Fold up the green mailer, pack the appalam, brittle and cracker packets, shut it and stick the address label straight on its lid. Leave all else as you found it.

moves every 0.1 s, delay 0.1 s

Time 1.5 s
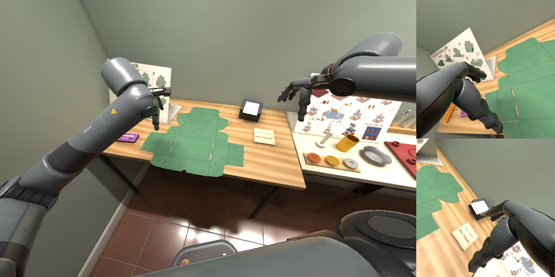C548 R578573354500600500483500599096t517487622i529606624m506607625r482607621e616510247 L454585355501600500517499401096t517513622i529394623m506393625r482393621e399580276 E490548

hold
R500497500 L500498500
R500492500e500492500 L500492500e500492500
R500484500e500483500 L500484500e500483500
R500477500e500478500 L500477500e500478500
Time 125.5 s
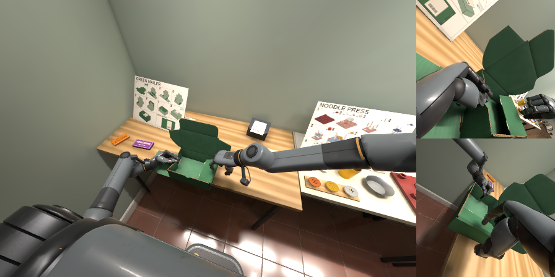C546 R517638332494599511413490548030t517515624i526578625m506544575r487540567e601540280 L463647351596496472472484405000t514455622i523453624m506455563r486457557e417617258 E518547

hold
hold
hold
R492505500503500505500
R485510500506500511500i500499500
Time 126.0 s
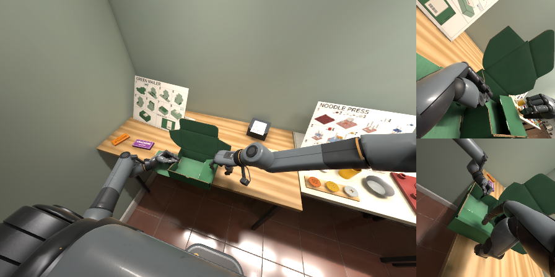C546 R516638333494599512413489548030t517515624i526578625m506544575r487540567e602544280 L463647351596496472472484405000t514455622i523453624m506455563r486457557e417617258 E518547

R484512500508501513500t500504499i500495499m500500499r500500499
R484511500508501513500t500502500i500498500m500501500
R484511500508501513500t500503500i500497500m500501500
R485511501508501512500m500500501
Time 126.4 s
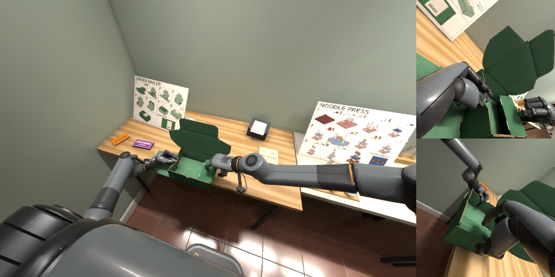C546 R509643332478595521416470546026t517517623i526575625m506544574r487540566e608564273 L463647351596496472472484405000t514455622i523453624m506455563r486457557e416617258 E518547

R490509501504501505500t500503500i500497500
R495505500499500498500t501509499i500493499m500499498r500500499
R497503501496500494500t501515498i499487497m500500497r500500497
R497504501495500492500t501517497i499488497m500500497
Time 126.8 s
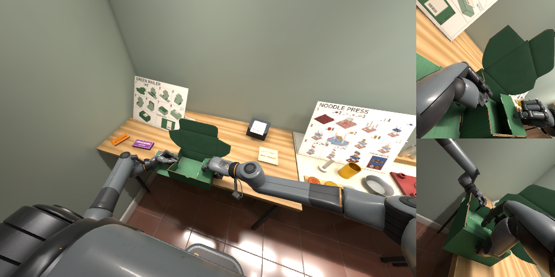C546 R505646333471592526419462545024t516517623i526571625m506544575r487540566e607578267 L463647351596497472472484405000t514455622i523453624m506455563r486457557e416617258 E518547

R497504501495500491500t502518497i499489497m500500497r500500497
R497504500494499490500t502517496i499490497m500500497r500500497
R499503499494499490500i499490497m500500497r500500497 Lt507485492i499514491
R502502499495500491500t501513496i499485495m500500497r500500497 Lt506492497i499507496r500500499
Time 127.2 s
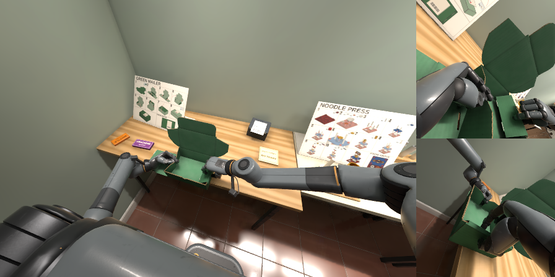C547 R505648332484597518415478547005t517531621i525561622m506544570r487540561e600558280 L463649350596496472472483405000t512449619i523462619m506455563r486457557e417617257 E518547

R503502499497500493500t501511498i499487496m500500497r500501497 Lt506498500i500501500
R502502499498500495500t501512497i499487495m500500497 Li500502499
R502503499497500496500t501510498i499490497m500500497r500501498 Lt505504502i500495502m500500501r500500501
R502505499497500495500t501509498r500501499 Lt505504502i500495502m500501504r500501504
